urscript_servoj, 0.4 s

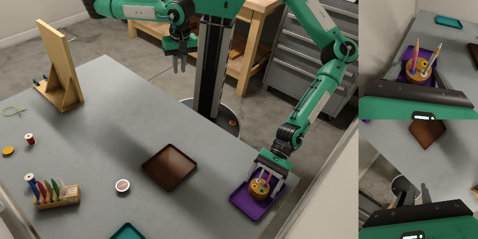R joints 78 17 -77 98 80 -100 44, 545 9 1074, -1 1 -100, 57 -82 -1, 17. L joints 43 50 -71 71 40 -8 29, 745 383 816, 80 -26 -54, -32 -95 -1, 86. Torso joints 736. Base. Camera 1304 264 1618, -67 -22 -71, -34 94 3
servoj([1.3601, 0.2962, -1.3438, 1.7100, 1.3960, -1.7501, 0.7647]) # right
rq_move(216) # right
servoj([0.7591, 0.8663, -1.2470, 1.2457, 0.6939, -0.1313, 0.5021]) # left
rq_move(55) # left
set_torso([0.736])
set_base([0.000, 0.000, 0.0000])

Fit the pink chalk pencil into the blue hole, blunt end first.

servoj([1.3604, 0.2966, -1.3437, 1.7121, 1.3959, -1.7505, 0.7664]) # right
servoj([0.7246, 0.8981, -1.2011, 1.3022, 0.6699, -0.1550, 0.5111]) # left
set_base([0.000, 0.000, 0.0001])
